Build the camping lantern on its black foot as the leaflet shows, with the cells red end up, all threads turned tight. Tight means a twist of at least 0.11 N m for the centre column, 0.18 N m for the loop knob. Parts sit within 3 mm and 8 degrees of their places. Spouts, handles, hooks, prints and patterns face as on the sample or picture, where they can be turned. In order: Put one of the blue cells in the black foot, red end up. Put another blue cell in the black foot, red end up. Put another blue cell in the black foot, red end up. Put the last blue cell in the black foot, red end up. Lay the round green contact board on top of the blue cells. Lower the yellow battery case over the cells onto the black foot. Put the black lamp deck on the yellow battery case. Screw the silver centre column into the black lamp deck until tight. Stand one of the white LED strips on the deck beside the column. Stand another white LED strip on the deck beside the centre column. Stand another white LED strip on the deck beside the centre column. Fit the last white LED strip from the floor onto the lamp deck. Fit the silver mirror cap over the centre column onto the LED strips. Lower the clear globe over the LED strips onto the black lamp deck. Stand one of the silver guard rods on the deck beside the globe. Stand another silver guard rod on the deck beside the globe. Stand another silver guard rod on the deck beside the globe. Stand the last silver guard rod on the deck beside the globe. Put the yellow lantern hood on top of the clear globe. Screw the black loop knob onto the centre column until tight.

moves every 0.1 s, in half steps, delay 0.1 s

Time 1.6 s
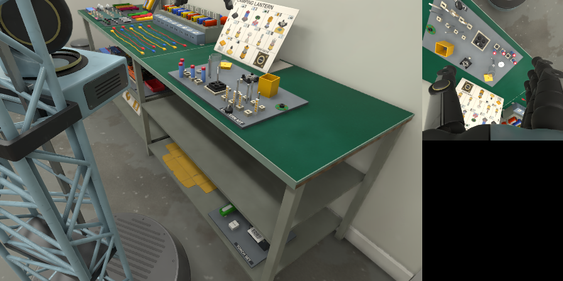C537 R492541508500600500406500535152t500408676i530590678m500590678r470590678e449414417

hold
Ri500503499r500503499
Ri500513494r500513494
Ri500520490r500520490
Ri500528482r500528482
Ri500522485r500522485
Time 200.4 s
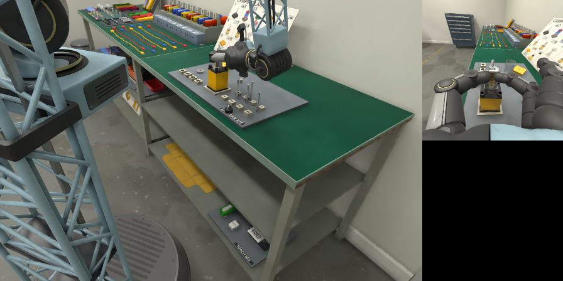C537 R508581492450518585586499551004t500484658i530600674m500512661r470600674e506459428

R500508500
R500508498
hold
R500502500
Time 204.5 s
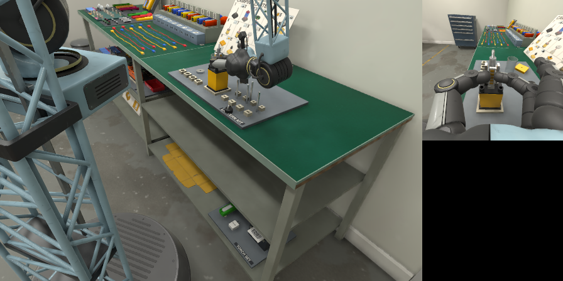C537 R508586492448517584585499553006t500483659i530595676m500513661r470595676e509465429

Rt500493499i500520489m500508499r500517491
Rt500490499i500520488m500510499r500516490
Rt500489501i500515489m500511500r500515489
Rt500488500i500510492m500512500r500513490
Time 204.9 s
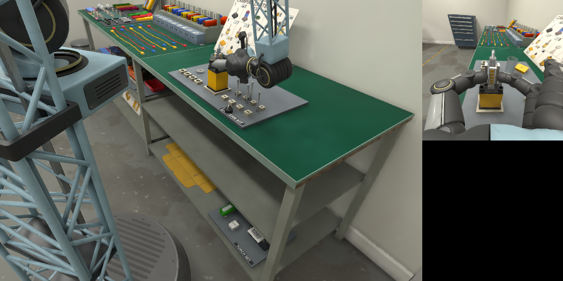C537 R508586492448517584585499553022t500476658i530616665m500522660r470612667e509465428

Rt500489502i500506494m500511500r500510492
Rt500492501i500504496
hold
Rt500498500i500505496
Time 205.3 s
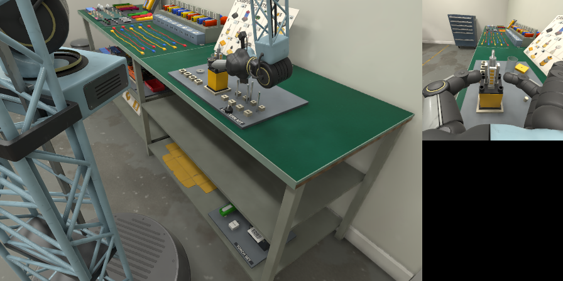C537 R508586492448517584585499553045t500465659i530620661m500533660r470624658e509465428

Rt500500499i500505496
R500498500t500500499
hold
R500492500
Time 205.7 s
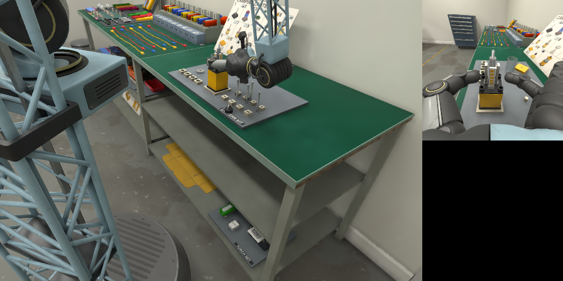C537 R508586492448517584585499553047t500464658i530624658m500534660r470624657e509464428

R498480500
R498458504498498498500
R497436508494494497500
R494424518489488493500
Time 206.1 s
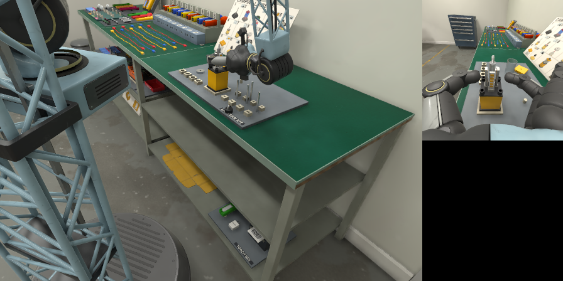C537 R508580493447518583584499554047t500464658i530625657m500534660r470624657e505457428

R489424527481482486500e423420522
R486440541476474479500
R481462552471466473500
R475490564465458466500e427460543
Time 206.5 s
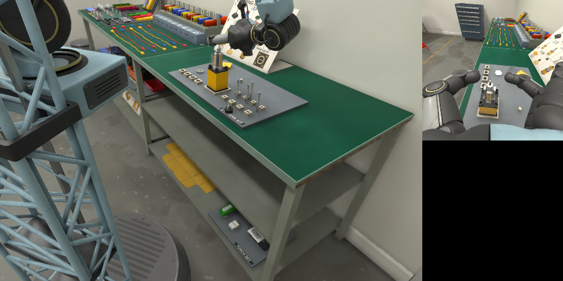C537 R506567499439535571575499566047t500464658i530625657m500534660r470624657e489443434

R471514573462452456500e444472533
R468534577465450450500e463484526
R470550575469452447500e475496528
R471562573473454445500e480506536
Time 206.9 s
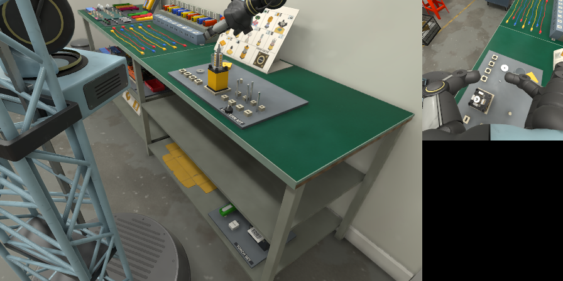C537 R499573514438572532545498589047t500464658i530625657m500534660r470624657e481440440

R469570571480454444500e479512546
R467576569485456444500e476516556
R465582565489458445500e474522560
R468586561495458447500e465524567
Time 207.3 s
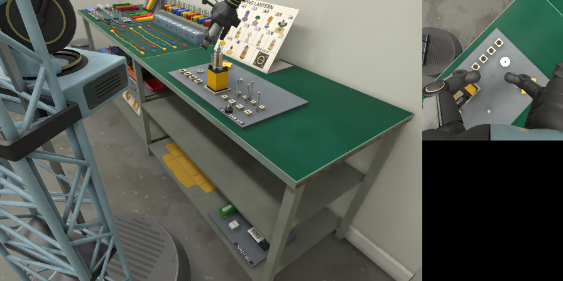C537 R494587527460591509518498598047t500464658i530625657m500534660r470624657e477444451

R468588555499462452500e454526574
R471586547500466456500e452526574
R477576534502474464500e455526564
R486564521503482474500e460522554
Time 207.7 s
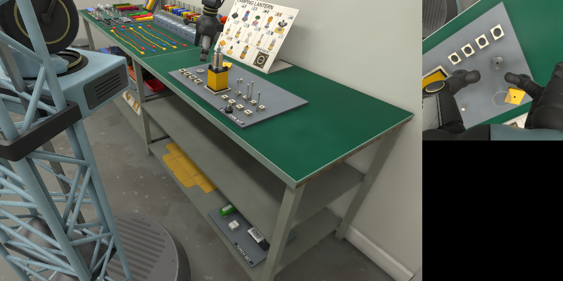C537 R488604538490599502491497600047t500464658i530625657m500534660r470624657e469450465

R491552509501490486500e470520541
R496540502501494492500e483516526
R498530498
R500522496
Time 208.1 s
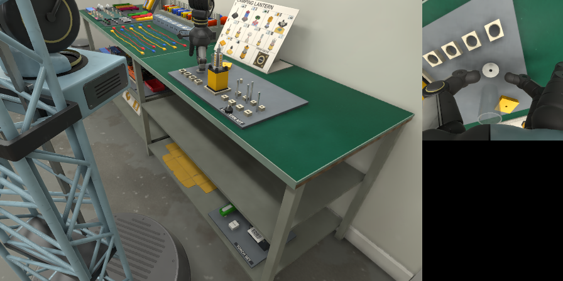C537 R487614541499600503483497599047t500464658i530625657m500534660r470624657e465454471

R500520498
R500518498
hold
hold
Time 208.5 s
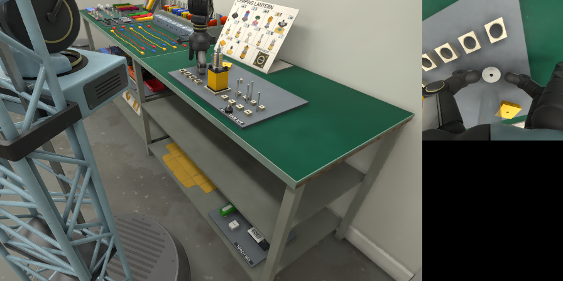C537 R487618540499600503483497599047t500464658i530625657m500534660r470624657e466456473

hold
R500500500t500501500m500497500
Rt500504500m500495500
Rm500495500
Rm500495500
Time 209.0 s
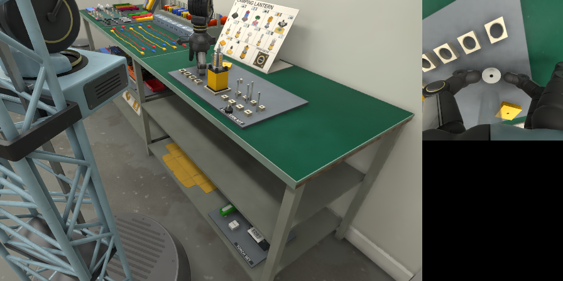C537 R487618540499600503483497599041t500466658i530625657m500530660r470624657e466456473

Rt500504500m500495500
Rt500506500m500495500
R500500500m500495500
Rm500495500
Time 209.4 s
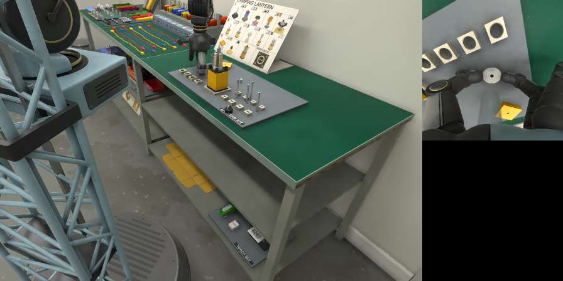C537 R487618540499600503483497599032t500471658i530625657m500526660r470624657e466456473

Rt500499499i500499501m500498499
Rt500501498i500496503m500495497r500494505
R500494500t500502498i500493506m500494497r500493506
R500488500t500504498i500493506m500494497r500492506
R500482500i500492506m500495499r500492506
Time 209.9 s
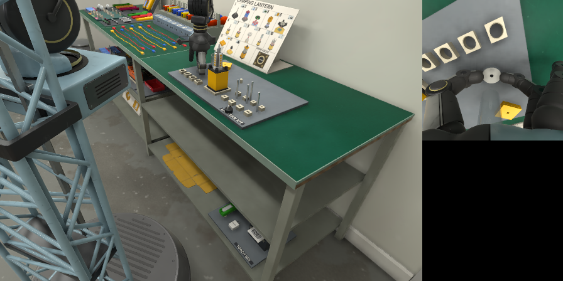C537 R487617540499600503483497599028t500471657i530619662m500522659r470618662e465455472

R500480500i500492506m500496499r500492506
R500480500t500504499i500492506m500495499r500492505
R500482500i500492505m500494498r500492505
R500490500t500504499i500492505r500492505
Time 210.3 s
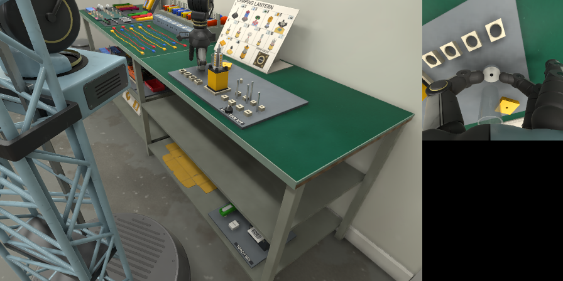C537 R487613540499600503483497599028t500471658i530610669m500523660r470608669e465453470

Ri500494504r500492505
Ri500493504r500492505
Rr500493504
R500498500i500497501m500493497
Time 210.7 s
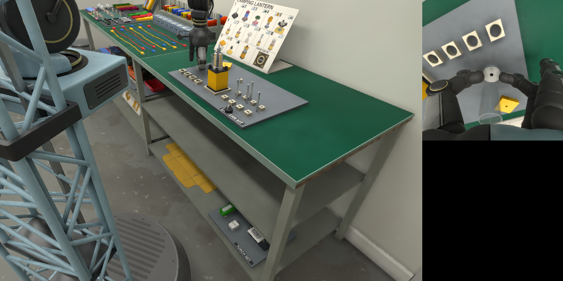C537 R487613540499600503483497599028t500471658i530601674m500523660r470599675e465452470

R500486498i500497501
R500470496
R503446490500504500500i500496502r500499500
R508428483500510500500t500505498i500496502
